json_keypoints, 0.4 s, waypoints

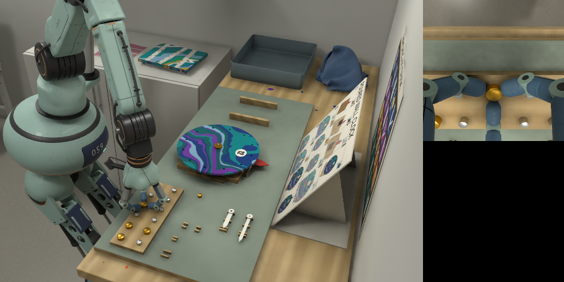R 368 -249 26, 1 0 -100, 50 87 0, 20, tips 0 -18 133, 16 9 133, -16 9 132. Base. Camera 820 -978 836, -28 77 -58, 93 36 2
{"arm": {"points": [366.8, -248.8, 146.3, 357.7, -266.6, 26.3, 377.8, -231.5, 26.4], "thumb": [0.0, -18.4, 132.8], "index": [15.6, 8.9, 132.9], "middle": [-15.9, 9.1, 132.5]}, "base": [0.0, 0.0, 0.000]}

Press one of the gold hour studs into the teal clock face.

{"arm": {"points": [366.9, -248.8, 146.5, 362.9, -257.7, 26.5, 372.8, -240.3, 26.6], "thumb": [0.0, -13.9, 132.3], "index": [10.2, 6.0, 131.5], "middle": [-10.5, 5.9, 131.4]}}
